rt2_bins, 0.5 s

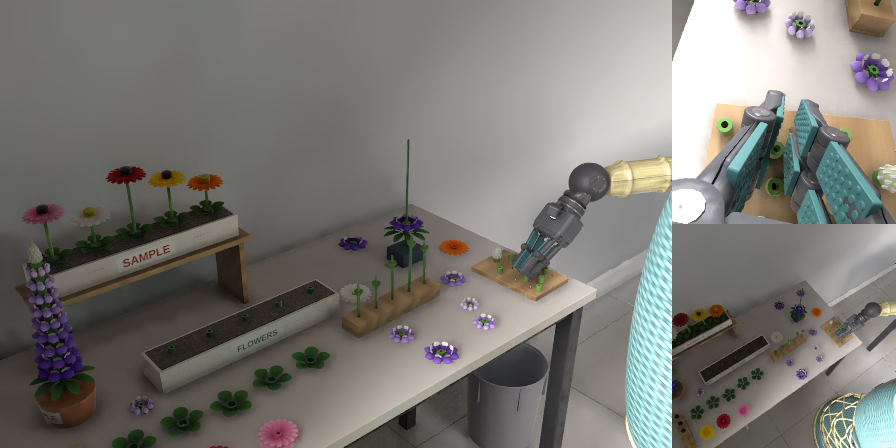R 552 -61 49, 2 71 -71, 100 -3 0, 12. Camera -431 1015 863, 77 -46 -45, -52 -85 -2

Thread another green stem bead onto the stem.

0 143 137 166 128 128 130 233
